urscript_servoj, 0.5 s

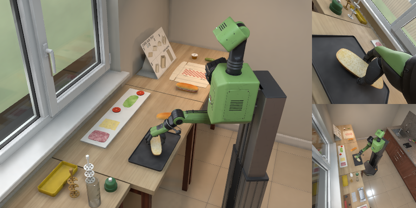R joints -25 13 122 -57 6, 357 -226 39, 6 -14 -99, 100 2 5, 56, tips 15 12 124, 23 83 126, 6 83 125, -10 41 60. Torso joints 855. Base. Camera 471 1254 1281, -6 -83 -55, -100 6 2
servoj([-0.4337, 0.2248, 2.1317, -1.0021, 0.1021])
rq_move(107)
set_thumb([0.015, 0.012, 0.124])
set_index([0.023, 0.083, 0.126])
set_middle([0.006, 0.083, 0.125])
set_ring([-0.010, 0.041, 0.060])
set_torso([0.855])
set_base([0.000, 0.000, 0.0000])

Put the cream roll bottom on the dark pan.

servoj([-0.3958, 0.1751, 2.0767, -1.0338, 0.0200])
rq_move(146)
set_thumb([0.015, 0.014, 0.124])
set_index([0.023, 0.081, 0.126])
set_middle([0.006, 0.081, 0.125])
set_base([0.000, 0.000, -0.0004])
